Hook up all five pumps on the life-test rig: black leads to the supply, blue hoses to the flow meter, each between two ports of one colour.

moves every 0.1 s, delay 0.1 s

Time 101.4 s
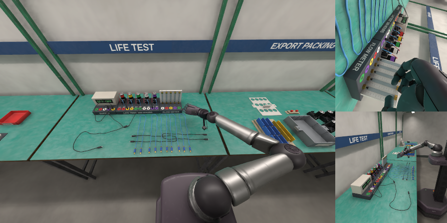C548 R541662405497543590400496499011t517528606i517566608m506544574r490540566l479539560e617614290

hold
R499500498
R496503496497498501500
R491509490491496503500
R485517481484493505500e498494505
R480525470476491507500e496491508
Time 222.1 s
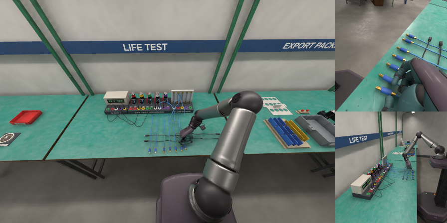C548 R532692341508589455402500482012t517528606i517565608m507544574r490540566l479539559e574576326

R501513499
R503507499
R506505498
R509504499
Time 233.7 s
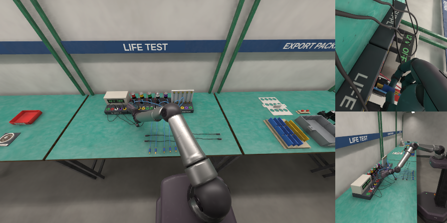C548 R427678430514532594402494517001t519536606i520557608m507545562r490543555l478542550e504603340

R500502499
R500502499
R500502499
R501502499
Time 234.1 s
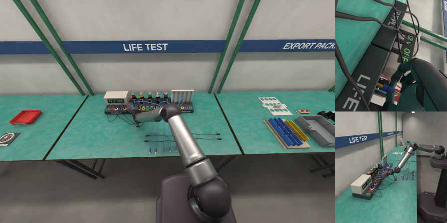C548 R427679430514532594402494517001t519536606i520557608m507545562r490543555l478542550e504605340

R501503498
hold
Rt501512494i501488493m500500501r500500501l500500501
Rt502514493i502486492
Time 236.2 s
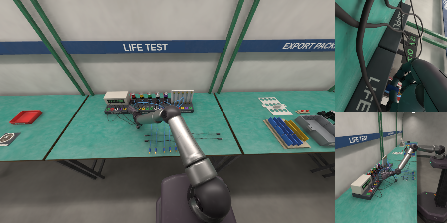C548 R427683430514531594402493517000t514540605i518561609m507545563r490543556l478542551e504608342

R506514502
R510513499
R509511497
R502505496
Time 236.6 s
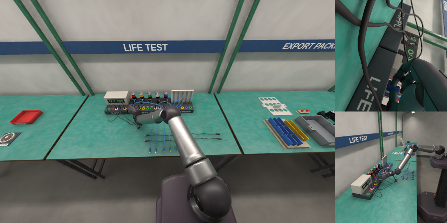C548 R428683431514531594402493517000t514541605i518561609m507545563r490543556l478542551e504609342

R497501496t505514490i504480489
R496500496t501503499i501496499
Rt500499500i500502500
Rt499497499i499505500
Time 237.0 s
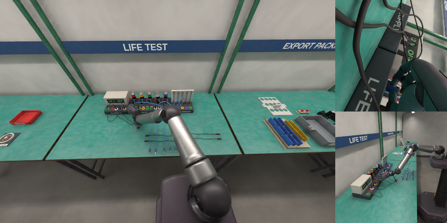C548 R427683429514532594402494517000t514539606i518560609m507545563r490543556l478542551e504607341

Rt500492499i499508499m500499502r500499501l500499501
Rt502489501i499506499m500499505r500500503l501498504
Rt504490502i500501500m500498507r500499504l500499503
Rt503496501i500498500m500499507r500497505l501498506
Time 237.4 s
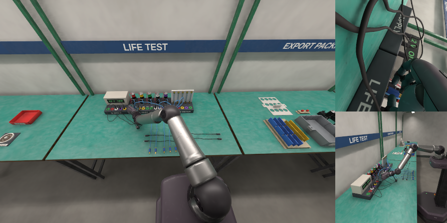C548 R427684429514532594402494517011t514530606i517568608m507544566r490543558l478541553e504607340

R501498499t502500500m499500506r500498506l500500503
R500497500r500500504l500500503
R500495500m500500503r500501503l500500502
R499489501r500500502
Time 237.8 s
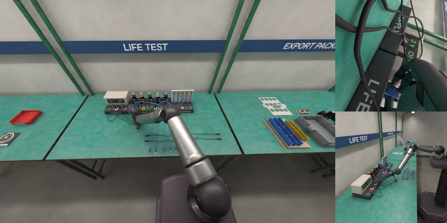C548 R426683429514532594402494517012t517528606i517566608m506543573r490541564l478540557e503607340

R500486501m500500501
R500487500l501500501
R501492499
hold
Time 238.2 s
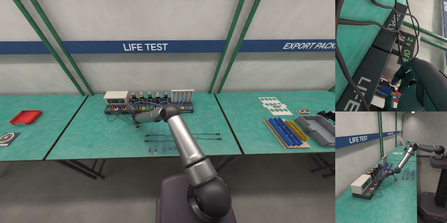C548 R426679429514532594402494517011t517528606i517566608m506543574r490541566l478540559e503605340

Rl500499501
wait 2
R501497501
R502496501t500505500i501494500
R502496501
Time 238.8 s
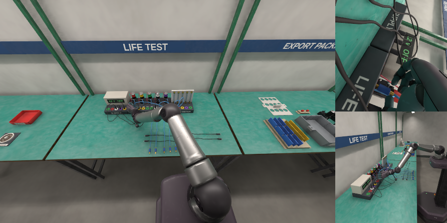C548 R426679430514532594402494517011t517528606i517566608m506543574r490541566l478539560e504604340

hold
Ri500494499
Ri500494500
Rt500496500
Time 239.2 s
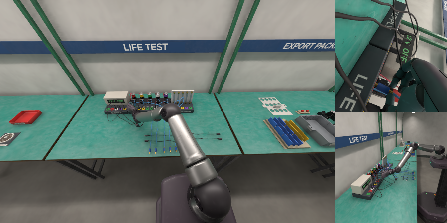C548 R426678430514532594402494517003t517533606i518560608m506543574r490541566l478539560e504603340

Ri500495500
Rt500501499i500498498
Rt501510496i501493495m500500498r500500499l501501498
Rt502517492i503487490m500500497r500500497l501500497
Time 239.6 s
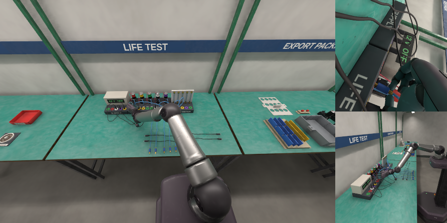C548 R426678430514532594402494517003t517530606i519554608m506543574r490541566l478539560e504603340

Rt502518491i503485490m500500497
Ri503484489m500500497r500500497l501500497
Rt503519489i504483488m500500497r500500497
Ri504482487m500500497l501500497
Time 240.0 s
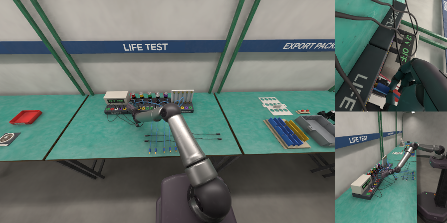C548 R426678430514532594402494517000t517534607i519555608m506543571r490541563l479539557e504603340

R500500499t503520488i504481487m500500497r500500497l500500498
Rt503520487i504481486m500500497l500500498
R500501499t503521487m500500497r499501497l500500498
R500503499t503522486i505481485m500500497l500501498
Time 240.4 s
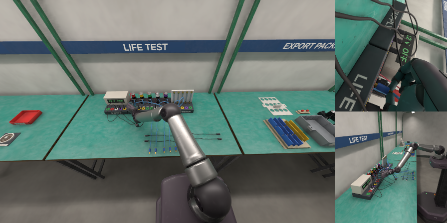C548 R426678430514532594402494517000t517534607i519554609m506543567r491540559l479539554e504604340

R501505499
R502508499m500501498r500501498e502509502
R503510498t504520487i505481486l500501499
R504514498
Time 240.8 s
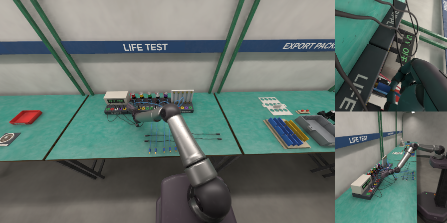C548 R426678431514531594402494517000t517537606i519553608m506544564r490541557l479540552e503605340

R504517498
R504518498
R505519499
R507519497m500501500r500501499l500501500
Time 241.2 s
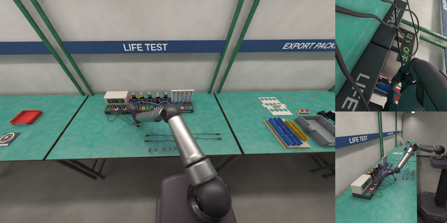C548 R426679432514531594402493517000t516537606i519553608m506544563r490542556l478541551e504606341

R508520495
R506520493
R503521492
R500521494
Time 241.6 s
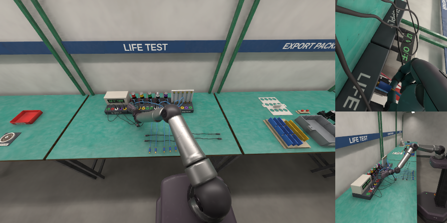C548 R427679432514531594402492517000t516538606i519554608m506545563r490543556l478542551e504606342

R498521496
R501521499
R505517500
R506517498
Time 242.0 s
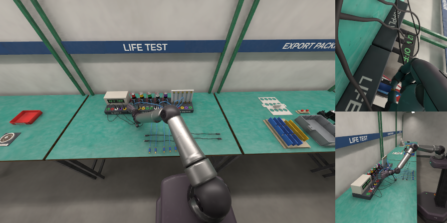C548 R426680432514531594402493517000t516538605i519554608m506545563r490543556l478542551e503607341

R505517496
hold
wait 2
R502508497
R501500498
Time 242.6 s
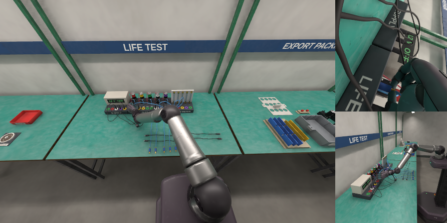C548 R426680432514531594402493517000t516539605i519554608m506545563r490543556l478542551e503607341

R500498498t503512492i503486491m500500502r500499502l500499501
R501498498t502501499i501499497m500499504r500499504l501499503
Rt501493501i499509500m500499509r500498508l501498507
Rt501492501i498511500m500499505r500499505l501498506
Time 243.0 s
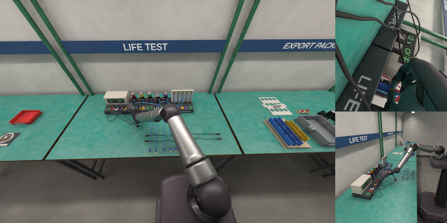C548 R426679431514532594402494517000t516537606i519554607m506545565r490542557l478541552e503605340

Rt501491502i498510501m500500503
Rt500496501i499504501m500500502r500500502l500499502
Rt500498500r500499503l500500502
R501498498i500499500m500500504r500500502
